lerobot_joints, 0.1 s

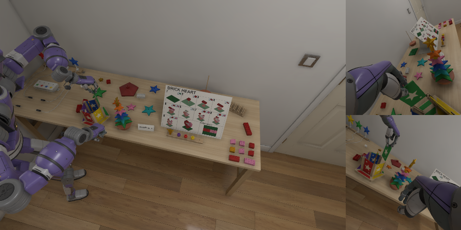R joints 121 74 -101 123 89 -47 -2, 444 -199 972, 0 0 -100, 64 77 0, 12, tips 15 34 124, 24 61 125, 6 60 125, -10 40 66. L joints 130 49 -110 136 48 -85 104, 456 143 983, 8 1 -100, -98 -20 -8, 0, tips 15 -40 124, 24 -54 125, 7 -53 125, -10 -43 56. Torso joints 429. Base. Camera 621 -831 1909, 21 55 -80, 94 -34 2
{"right_j1.pos": 121.2, "right_j2.pos": 74.2, "right_j3.pos": -100.7, "right_j4.pos": 123.0, "right_j5.pos": 89.1, "right_j6.pos": -47.2, "right_j7.pos": -2.2, "right_grip.pos": 12, "right_thumb_x.pos": 15.2, "right_thumb_y.pos": 33.6, "right_thumb_z.pos": 124.3, "right_index_x.pos": 24.0, "right_index_y.pos": 60.6, "right_index_z.pos": 125.4, "right_middle_x.pos": 6.4, "right_middle_y.pos": 60.4, "right_middle_z.pos": 125.2, "right_ring_x.pos": -9.9, "right_ring_y.pos": 40.2, "right_ring_z.pos": 65.7, "left_j1.pos": 129.9, "left_j2.pos": 49.5, "left_j3.pos": -110.2, "left_j4.pos": 136.4, "left_j5.pos": 47.9, "left_j6.pos": -84.6, "left_j7.pos": 104.0, "left_grip.pos": 0, "left_thumb_x.pos": 14.9, "left_thumb_y.pos": -39.7, "left_thumb_z.pos": 124.3, "left_index_x.pos": 23.9, "left_index_y.pos": -54.2, "left_index_z.pos": 125.0, "left_middle_x.pos": 7.3, "left_middle_y.pos": -52.5, "left_middle_z.pos": 125.2, "left_ring_x.pos": -9.9, "left_ring_y.pos": -43.1, "left_ring_z.pos": 56.0, "t1.pos": 428.5, "forward.pos": 0.0, "left.pos": 0.0, "turn_left.pos": 0.0}

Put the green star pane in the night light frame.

{"right_j1.pos": 121.2, "right_j2.pos": 74.2, "right_j3.pos": -100.7, "right_j4.pos": 123.1, "right_j5.pos": 89.0, "right_j6.pos": -47.2, "right_j7.pos": -2.1, "right_grip.pos": 13, "right_thumb_x.pos": 15.2, "right_thumb_y.pos": 33.4, "right_thumb_z.pos": 124.4, "right_index_x.pos": 24.0, "right_index_y.pos": 60.6, "right_index_z.pos": 125.4, "right_middle_x.pos": 6.3, "right_middle_y.pos": 60.7, "right_middle_z.pos": 125.6, "right_ring_x.pos": -9.9, "right_ring_y.pos": 41.0, "right_ring_z.pos": 65.0, "left_j1.pos": 129.0, "left_j2.pos": 49.5, "left_j3.pos": -110.6, "left_j4.pos": 136.3, "left_j5.pos": 46.7, "left_j6.pos": -84.4, "left_j7.pos": 104.4, "left_grip.pos": 0, "left_thumb_x.pos": 14.8, "left_thumb_y.pos": -50.6, "left_thumb_z.pos": 120.4, "left_index_x.pos": 22.9, "left_index_y.pos": -50.5, "left_index_z.pos": 123.9, "left_middle_x.pos": 5.7, "left_middle_y.pos": -45.8, "left_middle_z.pos": 121.6, "left_ring_x.pos": -9.8, "left_ring_y.pos": -43.2, "left_ring_z.pos": 56.0, "t1.pos": 428.5, "forward.pos": -0.1, "left.pos": 0.1, "turn_left.pos": 0.0}
